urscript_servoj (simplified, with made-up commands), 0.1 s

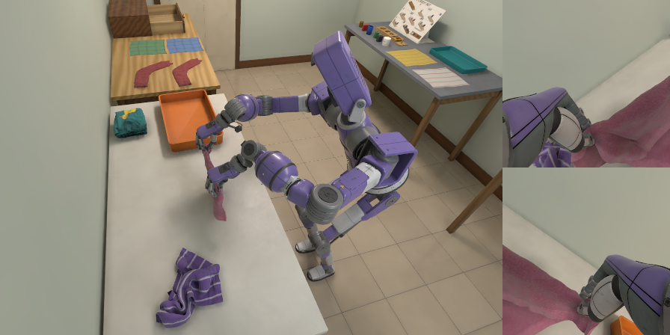R joints 95 38 -46 101 37 -85 43, 643 -171 180, 18 0 -98, 98 0 18, 0, tips 16 34 124, 22 49 125, 4 49 126, -13 47 122. L joints 125 30 -89 97 48 -75 72, 642 54 181, 18 0 -98, -98 0 -18, 1, tips 15 -35 125, 21 -50 126, 6 -53 126, -12 -47 121. Torso joints 343. Base. Camera 758 773 1034, -23 -66 -71, -96 28 5
right: servoj([1.6551, 0.6621, -0.8061, 1.7709, 0.6476, -1.4827, 0.7503])
right: rq_move(254)
right: set_thumb([0.016, 0.034, 0.124])
right: set_index([0.022, 0.049, 0.125])
right: set_middle([0.004, 0.049, 0.126])
right: set_ring([-0.013, 0.047, 0.122])
left: servoj([2.1828, 0.5170, -1.5483, 1.6855, 0.8444, -1.3132, 1.2565])
left: rq_move(251)
left: set_thumb([0.015, -0.035, 0.125])
left: set_index([0.021, -0.050, 0.126])
left: set_middle([0.006, -0.053, 0.126])
left: set_ring([-0.012, -0.047, 0.121])
set_torso([0.343])
set_base([0.000, 0.000, 0.0000])

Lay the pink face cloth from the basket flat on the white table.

right: servoj([1.6589, 0.6227, -0.8217, 1.6603, 0.6427, -1.4287, 0.7102])
right: rq_move(255)
right: set_thumb([0.020, 0.069, 0.108])
right: set_index([0.019, 0.028, 0.115])
right: set_middle([0.005, 0.037, 0.119])
left: servoj([2.1471, 0.4848, -1.5515, 1.5801, 0.8451, -1.2539, 1.2094])
left: rq_move(255)
left: set_thumb([0.019, -0.071, 0.108])
left: set_index([0.019, -0.029, 0.115])
left: set_middle([0.005, -0.040, 0.120])
set_torso([0.347])
